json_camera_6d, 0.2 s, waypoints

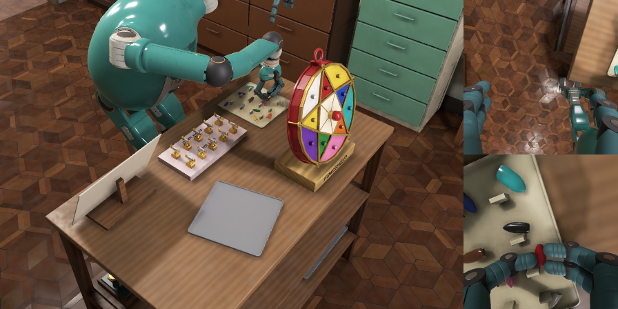R 139 -222 1826, -1 73 69, 83 -38 41, 7, tips 0 -13 129, 12 11 130, -12 11 131. L 195 -565 1892, -1 73 68, -50 59 -64, 126, tips 0 75 145, 12 -74 147, -12 -74 147. Base. Camera 1090, 2 -73 -68
{"right": {"position": [0.139, -0.222, 1.826], "rotation": [-0.560, -0.575, 0.596, 0.828, -0.379, 0.413], "gripper": 0.007, "thumb": [0.000, -0.013, 0.129], "index": [0.012, 0.011, 0.130], "middle": [-0.012, 0.011, 0.131]}, "left": {"position": [0.195, -0.565, 1.892], "rotation": [0.866, 0.347, -0.360, -0.500, 0.585, -0.638], "gripper": 0.126, "thumb": [0.000, 0.075, 0.145], "index": [0.012, -0.074, 0.147], "middle": [-0.012, -0.074, 0.147]}, "base": [0.000, 0.000, 0.000]}

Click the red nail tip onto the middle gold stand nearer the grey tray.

{"right": {"position": [0.139, -0.227, 1.821], "rotation": [-0.538, -0.585, 0.607, 0.843, -0.363, 0.398], "gripper": 0.000, "thumb": [0.000, -0.011, 0.128], "index": [0.012, 0.009, 0.130], "middle": [-0.012, 0.009, 0.129]}, "left": {"position": [0.195, -0.565, 1.891], "rotation": [0.866, 0.347, -0.360, -0.500, 0.585, -0.638], "gripper": 0.126, "thumb": [0.000, 0.075, 0.145], "index": [0.012, -0.074, 0.147], "middle": [-0.012, -0.074, 0.147]}, "base": [0.000, 0.000, 0.000]}
